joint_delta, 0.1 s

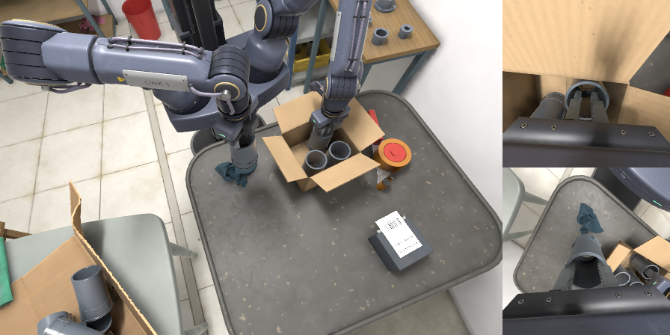R joints 16 33 63 101 -43 83 25, 395 -77 308, 0 0 -100, -57 82 0, 40. L joints -1 31 -3 121 -36 33 31, 384 216 108, 0 0 -100, -2 100 0, 16. Torso joints 488. Base. Camera 708 -169 867, -38 14 -91, 44 90 -5

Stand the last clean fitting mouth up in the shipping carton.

R432538487479486509574513 L506447526489534565466500 B500500500
